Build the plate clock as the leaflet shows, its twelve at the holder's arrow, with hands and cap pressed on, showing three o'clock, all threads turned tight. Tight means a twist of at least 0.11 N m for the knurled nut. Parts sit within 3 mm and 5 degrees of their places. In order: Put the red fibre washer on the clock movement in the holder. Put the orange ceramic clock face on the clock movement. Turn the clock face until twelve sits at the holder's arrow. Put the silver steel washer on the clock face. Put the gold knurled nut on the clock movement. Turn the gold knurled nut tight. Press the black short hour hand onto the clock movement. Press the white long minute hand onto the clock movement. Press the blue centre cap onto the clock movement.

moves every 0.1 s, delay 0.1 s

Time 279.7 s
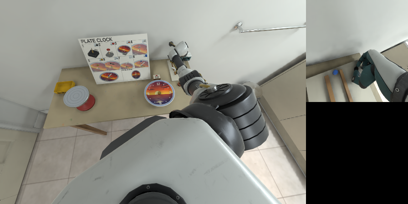C565 R562663424500600500568500573004t518532606i518558607m507543573r490540565l479539559e545602325 E465565

R500486498t500503498i501495498m500500497r500500497l500500497
R501475499t500504498i501493497m500500497r500500497
R500464499t499502499i500495498m500500497l500500498
R500457498m500500497r500500497l500501498
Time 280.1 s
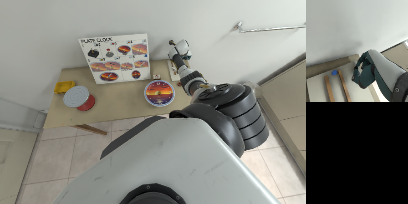C565 R562657424500600500568500573003t518533606i519559608m507543569r490540562l479539556e549602324 E465565

R494459492501496500500m500500497r500501498
R484468482502489499500t500503498i501495497r500501498l500501498
R473480472503482499500t500504498i501494497m500501498r500501498l500501498
R465486465504476498500t500505497i501493496m500501498r500501498
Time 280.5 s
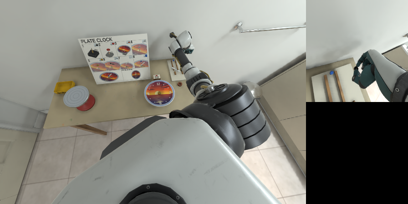C565 R558644420501600502562498579003t518533607i518558608m507543566r490541559l478540553e559605318 E465565

R461489460504473498500t500506497m500501498r500501498l500501498
R459492458504472498500i502492495m500501498
R459493458505472498500t501507496i502491495r499501498
R459493459505471499500m500500499
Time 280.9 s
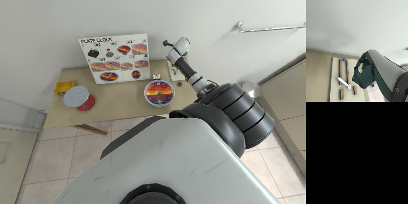C565 R543640406503600509530490595004t517533607i518558608m507545564r490542557l478541551e571608305 E465565

R459492460505471499500m500500499r500501499
R459492460505472498500
R459493460505472498500
R458493460505471498500
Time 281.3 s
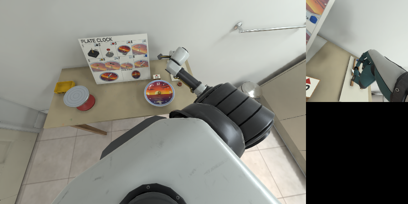C565 R527637390501599517492483598004t517533607i519558608m507545563r490543556l478541551e578609294 E465565

R459493461504471498500
R459493460504472498500
R460493461505472498500
R461493463505473499500
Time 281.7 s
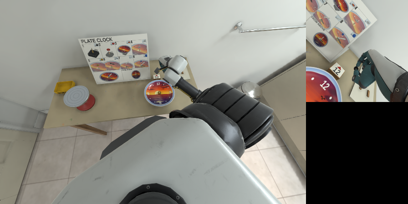C565 R511634375496597523455478587004t517533607i519558608m507545563r490543556l478541551e577613285 E465565

R465494467504476499500
R472495475503481499500
R481496483502487499500
R490498492i501492496
